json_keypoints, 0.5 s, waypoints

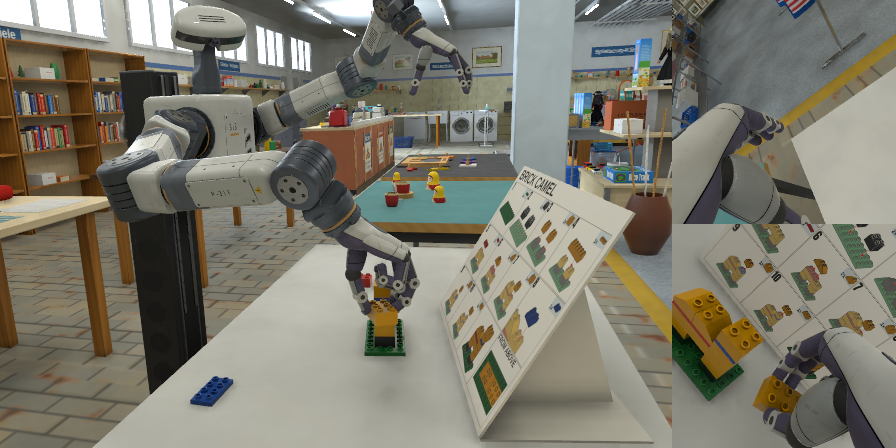R 583 -560 101, 0 -1 -100, 87 49 0, 25, tips 15 28 124, 23 68 125, 6 68 125, -10 40 60, -21 40 54. L 629 -11 409, 0 0 -100, -100 0 0, 96, tips 15 12 123, 21 -106 124, 4 -106 125, -13 -107 122, -28 -104 102. Base. Camera 715 -1287 383, -25 94 -22, 97 25 -4
{"right": {"points": [582.5, -559.4, 221.2, 563.0, -571.4, 101.2, 602.6, -549.3, 101.2], "thumb": [15.5, 27.5, 123.8], "index": [23.3, 68.0, 124.9], "middle": [5.6, 67.9, 124.6], "ring": [-9.9, 39.9, 59.7], "little": [-21.0, 39.6, 53.9]}, "left": {"points": [629.4, -10.7, 528.6, 571.3, -10.7, 408.6, 687.3, -10.7, 408.5], "thumb": [15.1, 12.0, 123.1], "index": [21.1, -105.7, 124.2], "middle": [4.0, -106.2, 125.3], "ring": [-12.5, -106.9, 121.5], "little": [-28.1, -104.4, 102.2]}, "base": [0.0, 0.0, 0.000]}

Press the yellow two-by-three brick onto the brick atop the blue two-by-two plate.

{"right": {"points": [577.8, -501.7, 275.2, 562.8, -504.9, 155.2, 593.3, -498.5, 155.2], "thumb": [19.2, 60.0, 110.3], "index": [21.3, 49.9, 118.9], "middle": [5.2, 51.1, 117.5], "ring": [-9.9, 41.3, 57.2], "little": [-21.3, 40.8, 51.9]}, "left": {"points": [629.5, -10.1, 528.5, 571.5, -10.1, 408.5, 687.5, -10.0, 408.5]}, "base": [0.0, 0.2, 0.001]}
